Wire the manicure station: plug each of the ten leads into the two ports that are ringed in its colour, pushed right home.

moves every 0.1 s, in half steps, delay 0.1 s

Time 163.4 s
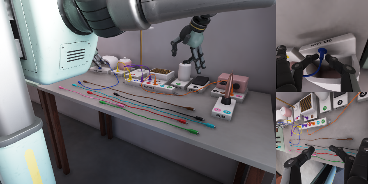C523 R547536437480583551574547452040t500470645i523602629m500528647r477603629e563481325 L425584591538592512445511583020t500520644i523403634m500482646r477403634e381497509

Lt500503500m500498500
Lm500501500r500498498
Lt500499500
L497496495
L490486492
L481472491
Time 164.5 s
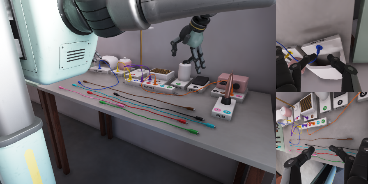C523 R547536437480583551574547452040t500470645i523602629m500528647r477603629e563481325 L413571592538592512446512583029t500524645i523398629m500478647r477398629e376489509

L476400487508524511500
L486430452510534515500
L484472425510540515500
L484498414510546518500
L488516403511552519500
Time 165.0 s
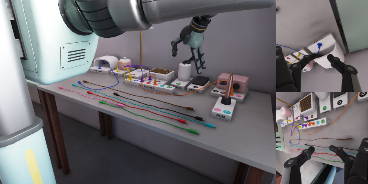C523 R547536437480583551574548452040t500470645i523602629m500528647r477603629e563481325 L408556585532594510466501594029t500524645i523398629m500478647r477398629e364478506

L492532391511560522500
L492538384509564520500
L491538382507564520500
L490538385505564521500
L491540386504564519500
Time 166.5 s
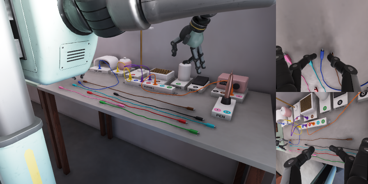C523 R547536437480583551574547452040t500470645i523602629m500528647r477603629e563481325 L402588527498600499583502556029t500524645i523398629m500478647r477398629e344484499

hold
hold
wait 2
L500498500
hold
hold
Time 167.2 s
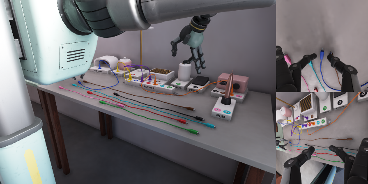C523 R547536437480583551574547452040t500470645i523602629m500528647r477603629e563481325 L402588527499600499583502556029t500524645i523398629m500478647r477398629e344484499

L499500498t500499500
L499506498t500496500m500504500
L499512496t500495500m500505500
L501516494500502500500m500505500
L501516494t500491497i500501501m500513496r500502502
L500518497t500499500i500500499m500501500r500499500
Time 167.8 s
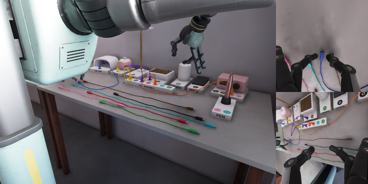C523 R547536437480583551574547452040t500470645i523602629m500528647r477603629e563481325 L403590527499600499583502556021t500520645i523398629m500482647r477398629e344485500

L500518497
L499514498t500502501i500499499m500496502
L499508498
hold
hold
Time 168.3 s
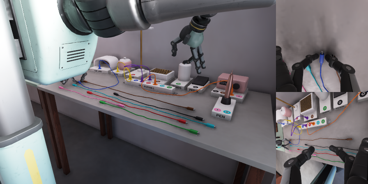C523 R547536437480583551574547452040t500470645i523602629m500528647r477603629e563481325 L403594526499600499583502556016t500517644i523397628m500484647r477398630e345487500

hold
Lt500498501m500503500r500499499
Lt500496501m500505500
hold
Lt500495500m500505500
Lt500495500m500501500
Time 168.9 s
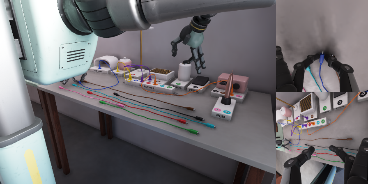C523 R547536437480583551574547452040t500470645i523602629m500528647r477603629e563481325 L403594527499600500583501556010t500515645i523397629m500488647r477399631e345486500

Lt500497499i500501501m500505498
Lt500494497i500505504m500510495r500501501
Lt500492496i500506505m500514494r500505504
Li500506505r500507506
Li500506505m500512495r500507506
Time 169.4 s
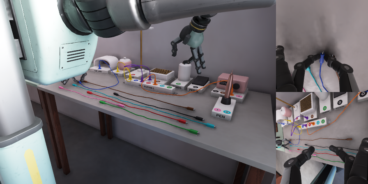C523 R547536437480583551574547452040t500470645i523602629m500528647r477603629e563481325 L403594527499600500583501556007t500514645i523402633m500489646r477403634e345487500

Li500506505r500506505
Li500507505r500505504
Li500507504
R492496503 L496494498
R478494511e503484515 L495478496i500506503r500501501
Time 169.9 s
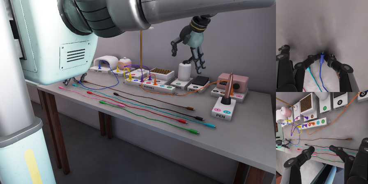C523 R547536437480583551574547452040t500470645i523602629m500528647r477603629e563481325 L403594526499600499583501556007t500514645i523412640m500489646r477411640e345487500

R462490519e504472524 L504456495498502497500t500491497i500507504
R448486527e506468540 L515438490493504490500
R435482536500498497500 L532426480489506481500i500506503
R418480547 L553420468483508473500
R411478550 L566424461481510469500
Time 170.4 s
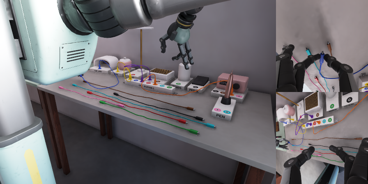C523 R534533445480584551575547453040t500470645i523602629m500528647r477603629e564475333 L408580523509599493585496553007t500514645i523420644m500489646r477411640e341483498

R407478553500498500500 L575428457480510465500
R410478553499498498500e493444598 L578432455480510465500
R410476553500498497500e485442601 L582434453482510464500
R412476552e477448599 L580436454483510465500
R407478553e469452602 L582434450484510463500
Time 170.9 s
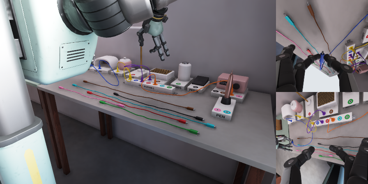C523 R509527460481584550576545453040t500470645i523602629m500528647r477603629e563460358 L430561511538589475585477547007t500514645i523421645m500489646r477411640e338482496

R410480553502498499500e461456601 L580436451484510463500
R409482554 L583434451484510463500
R415488550 L585438450484508463500
R433498540500500500500 L584446449485506462500
R449502531502498499500 L582454450486506463500
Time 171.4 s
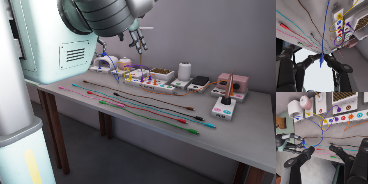C523 R484524476481584550577544454040t500470645i523602629m500528647r477603629e550448389 L455542497564565458577454545007t500513645i523421645m500489646r477411640e339484497

R464508522 L573468454488504469500e516514513
R479510515500500500500 L558484461493502476500e521512509
R487506506 L543496470495502482500
R494502502 L529500479
R499500498 L518502487499500496500
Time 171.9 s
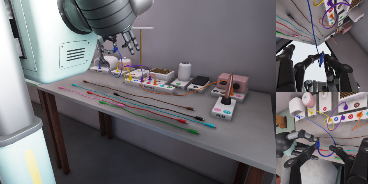C523 R478526480481585550577544454040t500470645i523602629m500528647r477603629e546448396 L469538489573549452568444546007t500513645i523421645m500489646r477411640e343487499

L509500491
L504500495499500498500
L500498497
hold
hold
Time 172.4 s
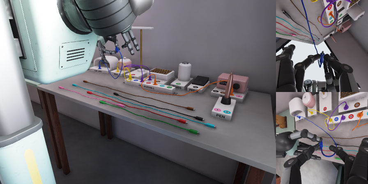C523 R478526480481585550577544454040t500470645i523602629m500528647r477603629e546448396 L471538488574547451567443547007t500514645i523421645m500489646r477411640e344488500

hold
hold
hold
R502498496 L501500494
hold
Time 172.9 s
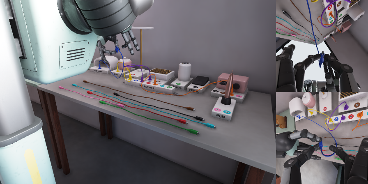C523 R478526480481585550577544454040t500470645i523602629m500528647r477603629e546448396 L471538488574547452567443547007t500513645i523421645m500489646r477411640e344488500

hold
hold
hold
hold
hold
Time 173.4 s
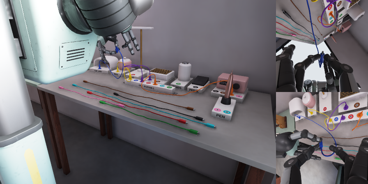C523 R478526480481585550577544454040t500470645i523602629m500528647r477603629e546448396 L471538488574547452567443547007t500513645i523421645m500489646r477411640e344488500

hold
Lt500491496i500501501m500511496
hold
hold
R499506498504502502500t500504500m500496500
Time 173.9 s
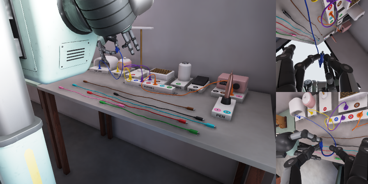C523 R478526480481585550577544454040t500470645i523602629m500528647r477603629e546448396 L471538488574547452568443547007t500513645i523422645m500489646r477411640e344488500

R496516501507506507500t500505500m500495500
R491522501508508511500t500505500m500495500
R491522501509510513500t500505500m500495500
R491522504509506509500t500505500m500495500
R489522505t500505500m500495500e498514514
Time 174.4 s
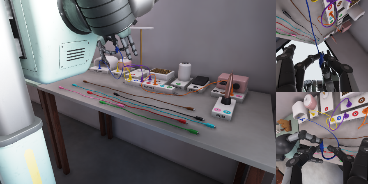C523 R476530482478579557570553453028t500476645i523602629m500522647r477603629e549453397 L471538488574547452568443547007t500513644i523422646m500489646r477411640e344488500

R492516506t500505500m500495500
R495508503500502500500t500505500m500495500
Rt500505500m500495500
R500500497500500500500t500505500m500495500
Rt500505500m500495500
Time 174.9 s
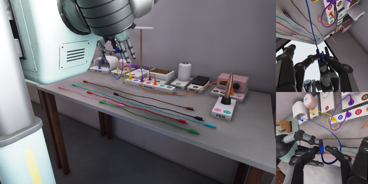C523 R474534483478579558570554453013t500483645i523602629m500514647r477603629e548455399 L471538488574547452567443547007t500513644i523422646m500489646r477411640e344488500

Rt500505500m500495500
Rt500499500m500495500
Rt500509496m500485493r500498502
Rt500525486i500497503m500463475r500494505
Rt500538474i500494505m500451455
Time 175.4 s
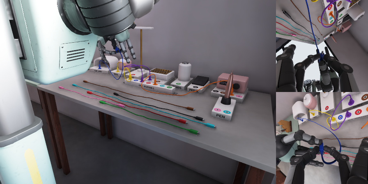C523 R475534483478579557570554453006t500486644i523602630m500509646r477601630e548455400 L471538488574547451568443547007t500513644i523422646m500489646r477411640e344488500

Rt500539471i500492506m500450451r500494505
Rt500538472i500494505r500494505
Rt500537473i500494505m500449451r500494505
Rt500537474i500493505r500493505 Lt500493497i500499499
Ri500494504 Lt500497499m500506498
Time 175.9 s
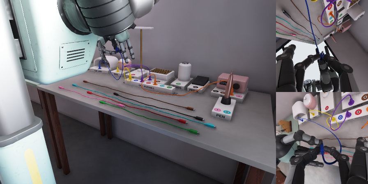C523 R474534483478579557570554453004t500488643i523593637m500510646r477593637e548455400 L471538487574547451567443547007t500513644i523422646m500489646r477411640e344488500

Lt500501500i500500501m500500501
Ri500496502r500496502 Li500500501m500499500
hold
Ri500496502r500496502 Lt500501500i500501500m500499499
Ri500495502r500495503 Lt500502500i500500499m500499500
Lt500506500i500497498m500494500r500498499
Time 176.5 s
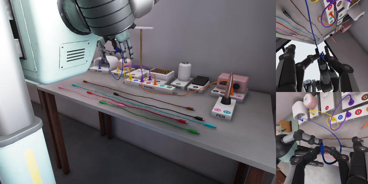C523 R474534483478579557570554453004t500488643i523585642m500510646r477586642e548455400 L471538488574547452567443547010t500515645i523422646m500487647r477411640e344488500

Ri500495502r500496502 Lt500510500i500486492m500491500r500493495
Ri500496502r500498501 Lt500512500i500483489m500489500
Lt500511500i500484489m500490500
Lt500507500i500489492m500493500r500496496
Li500492493r500496496
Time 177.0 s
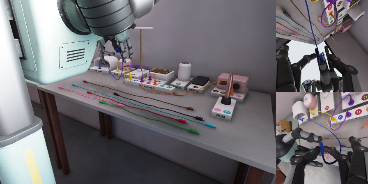C523 R474534483478579558570554453004t500488643i523578645m500510646r477581644e548455399 L471538488574547452567443547035t500527645i523405635m500475647r477405636e344488500

Li500495496
Li500497497r500495496
hold
Li500499499
R503496493 L496494501r500496497
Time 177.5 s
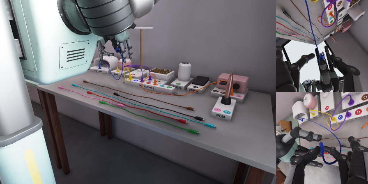C523 R474534483478579558570554453004t500488643i523578645m500510646r477581644e548455399 L471538488574547451567443547040t500529645i523398630m500472647r477402634e344488500

R507494485 L486488508r500496496
R514496478496508505500 L475478517
R519502472490520514500 L468466527
R516520477483534524500 L472452540
R508544487475548534500 L483444549
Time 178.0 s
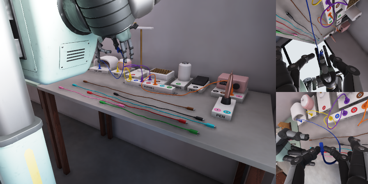C523 R477534480478580556564555447004t500488643i523578645m500510646r477581644e551455396 L466534492574547452567443547040t500529645i523397629m500472647r477398630e340487497

R500560497470558538500 L479448547513502501500
R495560503469560536500e494536536 L462464539530506501500
R492560506469564536500e490538539 L443486533552514500500
R491560504470564533500e492546537 L430514525573520503500
R495558503470562531500e493546532 L429532521582526506500
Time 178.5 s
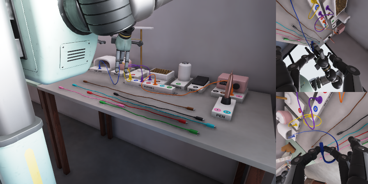C523 R477550479477586545501546411004t500488643i523578645m500510646r477581644e550468405 L454525505571560462570433524040t500529645i523397629m500472647r477398629e334481493

R499558506470564531500e492546530 L430540522585532509500
R505560507469568529500e492550527 L436540520577532512500
R507560507471566528500e491554526 L445534516565528513500
R513554515473560524500e495548518 L459526511548520513500
R523546526477550519500e489540520 L472516505531514510500
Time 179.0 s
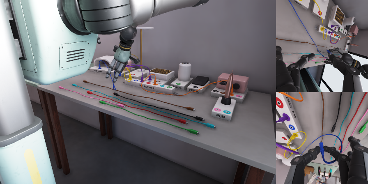C523 R477567482476591534439513422004t500488643i523578645m500510646r477581644e549481411 L437535511558581494573445460040t500529645i523397629m500472647r477398629e326482487

R530534535482538513500e488528518 L482510503518508505500
R534520545489528508500 L490506502508504501500
R535510546495516503500 L494504499
R536504548
R537502550
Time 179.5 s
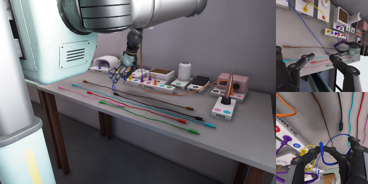C523 R486574493476593529420498441004t500488643i523578645m500510646r477581644e546486415 L433538513556583500572452450040t500529645i523397629m500472647r477398629e324484485

R536500551
R534500549 L500496497
R536502551
R531504544
R527504535
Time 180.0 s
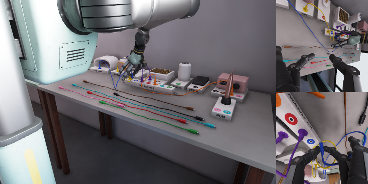C523 R495575506476593529420498440004t500488643i523578645m500510646r477581644e541487420 L433538513556583500572452450040t500529645i523397629m500472647r477398629e324484485

R521504527
R515502519
R510502510
R505500504
R503500500
